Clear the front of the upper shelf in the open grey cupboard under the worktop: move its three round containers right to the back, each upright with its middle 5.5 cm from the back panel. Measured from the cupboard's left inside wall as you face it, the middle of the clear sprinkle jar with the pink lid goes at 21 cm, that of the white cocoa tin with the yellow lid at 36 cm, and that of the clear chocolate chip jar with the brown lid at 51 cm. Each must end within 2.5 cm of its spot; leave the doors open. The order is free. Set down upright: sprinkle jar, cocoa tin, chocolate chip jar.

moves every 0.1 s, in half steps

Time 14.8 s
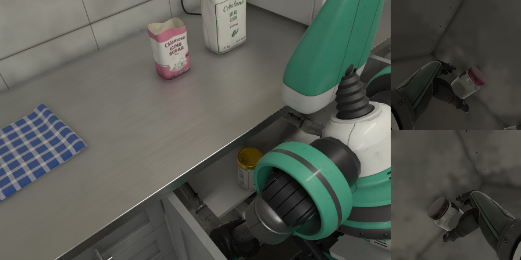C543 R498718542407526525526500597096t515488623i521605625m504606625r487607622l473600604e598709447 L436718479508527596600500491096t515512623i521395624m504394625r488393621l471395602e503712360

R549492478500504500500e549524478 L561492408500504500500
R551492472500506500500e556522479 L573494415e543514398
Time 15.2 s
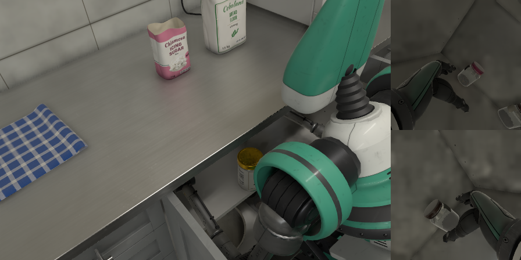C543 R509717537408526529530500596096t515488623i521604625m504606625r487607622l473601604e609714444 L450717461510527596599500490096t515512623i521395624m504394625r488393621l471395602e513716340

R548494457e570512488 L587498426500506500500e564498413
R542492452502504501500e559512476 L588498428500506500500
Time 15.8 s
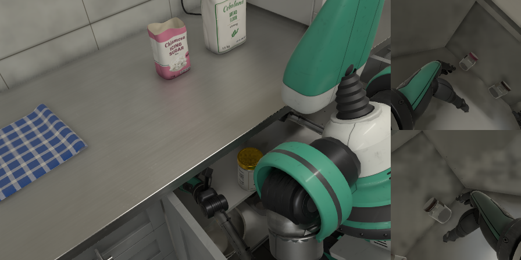C543 R521715521409526532533500594096t515488623i521604625m504606625r487607622l473601604e625717434 L476717438516526595599500484096t515512623i521395624m504394625r488393621l471395602e533710314

R527498442e535506454 L580502418500510500500
R526498444e536502460 L582502420500512500500
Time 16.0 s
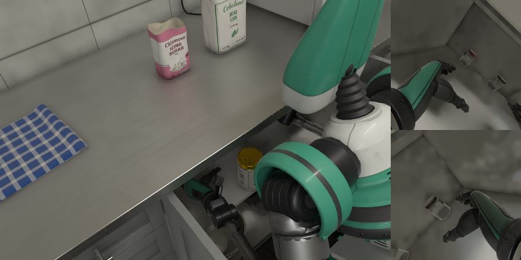C543 R524715515409526532533500594096t515488623i521604625m504606625r487607622l473601604e629718429 L484717430519527594598500480096t515512623i521395624m504394625r488393621l471395602e538704304

R523498447502498501500 L584502424502514501500
R522498451 L583504431502518501500
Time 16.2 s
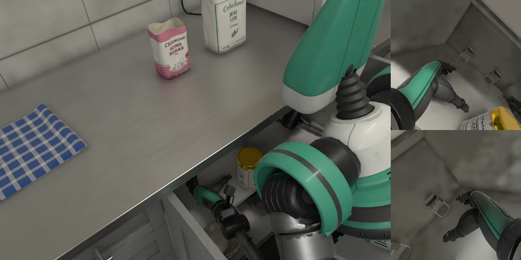C543 R527715510409526532533499595096t515488623i521604625m504606625r487607622l473601604e632718425 L493717422523527594597500476096t515512623i521395624m505394625r488393621l471395602e541695295

R518500456499496502500 L581504440500520500500
R516500462 L572504453501520498500
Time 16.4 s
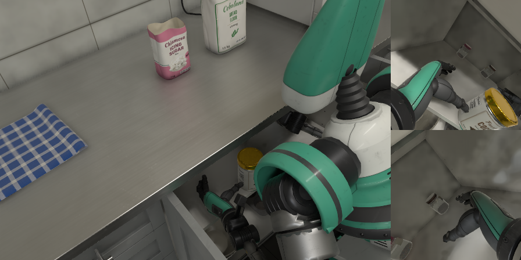C543 R529715505408526531532500595096t515488623i521604625m504606625r487607622l473601604e635718421 L501717416529527592595500470096t515512623i521395624m505394625r488393621l471395602e541686288

R514500467 L561504467501518498500
R508500481 L537502484
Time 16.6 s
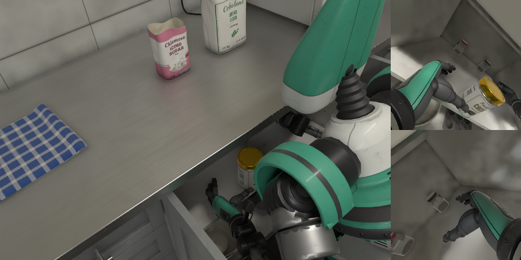C543 R530715502408526530531500595096t515488623i521604625m504606625r487607622l473601604e637718418 L508718412535526590593500464096t515512623i521395624m505394625r488393621l471395602e540680285

L515500494500506500500
R500500500
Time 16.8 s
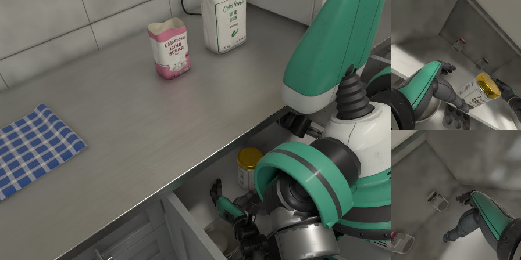C543 R531715501408525530531500595096t515488623i521604625m504606625r487607622l473601604e637718417 L510718411537526589592500462096t515512623i521395624m505394625r488393621l471395602e539679284

hold
L498500499
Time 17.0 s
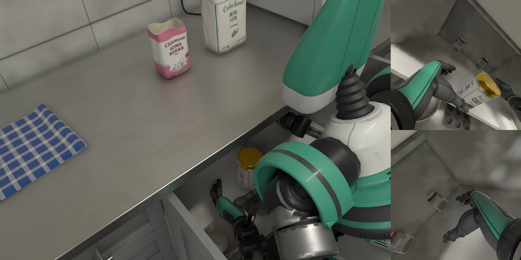C543 R531715501408525530531500595096t515488623i521604625m504606625r487607622l472601604e637718417 L510718411537526589592500461096t515512623i521395624m505394625r488393621l471395602e538679284

hold
hold
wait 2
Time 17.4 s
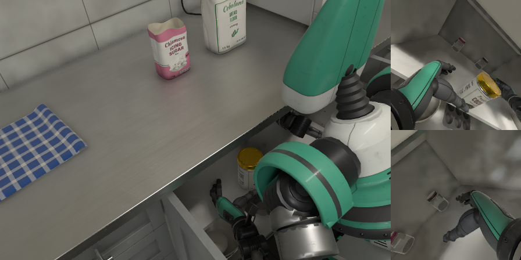C543 R531715501408525530531500595096t515488623i521604625m504606625r487607622l472602604e637718417 L510718411537526589592500461096t515512623i521395624m505394625r488393621l471395602e538679284

L514502517
L529504537500502500500
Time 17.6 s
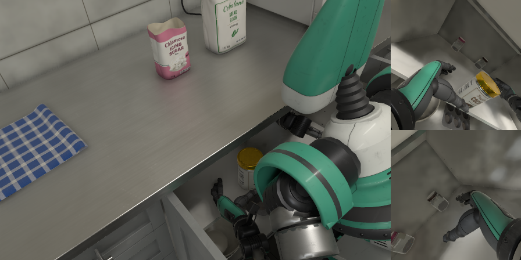C543 R531715501408525530531500595096t515488623i521604625m504606625r487607622l472602604e637718417 L512718413537526589592500461096t515512623i521395624m505394625r488393621l471395602e539680284

L538504552500504500500
L538504557500506500500
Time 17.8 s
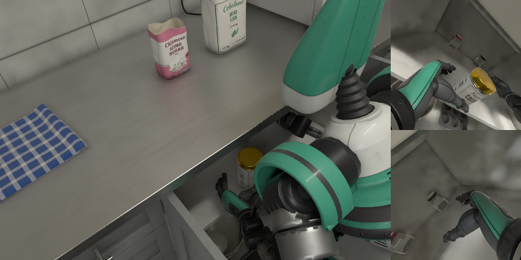C543 R531715501408526530531500595096t515488623i521604625m504606625r487607622l472602604e637718417 L516719419539526588592500460096t515512623i521395624m505394625r488393621l471395602e541685287

L535502555
L529502550500504500500
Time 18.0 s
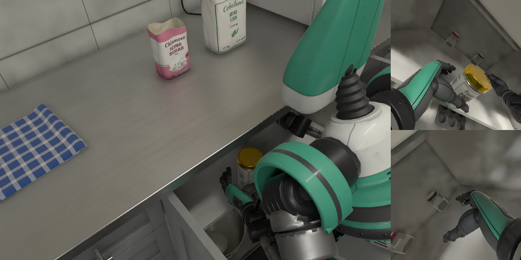C543 R531715501408526530531500595096t515488623i521604625m504606625r487607622l472602604e637718417 L519719424540526588591500459096t515512623i521395624m505394625r488393621l471395602e542690291

L524500540
L517500532
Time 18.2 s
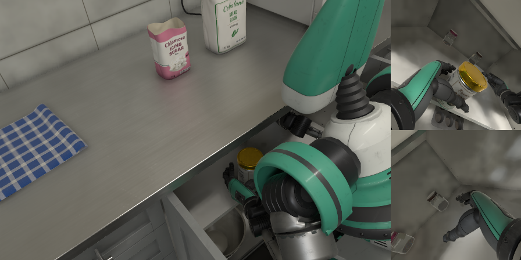C543 R531715501408526530531500595096t515488623i521604625m504606625r487607622l472602604e637718417 L521719428541526588591500458096t515512623i521395624m505394625r488393621l471395602e544694294

L510500519
hold
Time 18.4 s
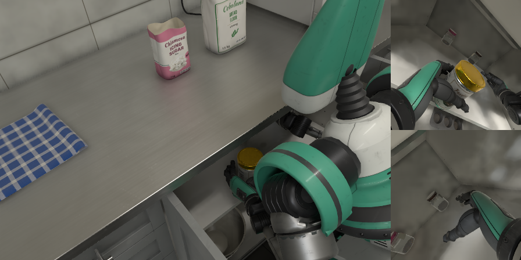C543 R531715501408525530531500595096t515488623i521604625m504606625r487607622l472602604e637718417 L522719430541526588591500458096t515512623i521395624m505394625r488393621l471395602e545696297

hold
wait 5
Lt500495501i500501500m499501500r500502500l500501501
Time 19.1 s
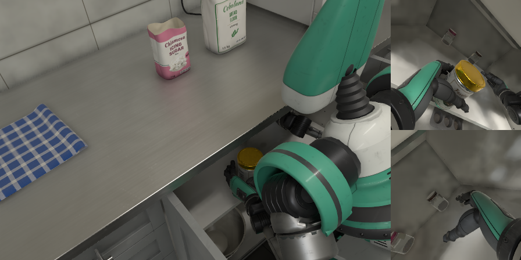C543 R531715501408525530531500595096t515488623i521604625m504606625r487607622l472602603e637718417 L522719430541526588591500458096t515512623i521395624m505394625r488393621l471395602e545696297

Lt500490502i500506501m499507500r500507500l501505503
Lt500485501i500511501m500512500r500512500l501509504
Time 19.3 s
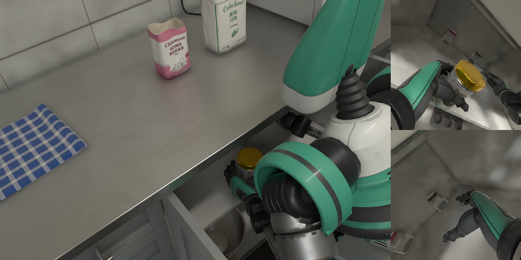C543 R531715501408525530531500595096t515488623i521604625m504606625r487607622l472603603e637718417 L522719430541526588591500458096t515509623i521397625m504396625r488396621l472397603e545696297

Lt500499501i500514500m500512500r500512500l501508504
L500500500i500512500m500512500r500512500l500507503
